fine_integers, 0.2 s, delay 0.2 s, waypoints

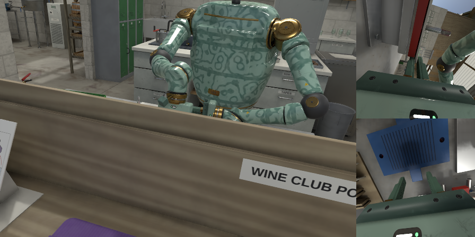R 537 66 79, 16 6 -99, 34 -94 0, 55. L 331 -24 85, 39 -92 1, 1 1 100, 8. Base. Camera 1197 553 527, -74 -52 -42, -60 80 7
53688,6553,7868,-30483,-5410,-2622,5465,33123,-2357,8505,15383,3205,3094,783,0,0,0

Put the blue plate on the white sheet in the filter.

53622,6696,3584,-30528,-5366,-2688,5465,33132,-2334,8234,15386,3216,3088,1327,50,-9,0
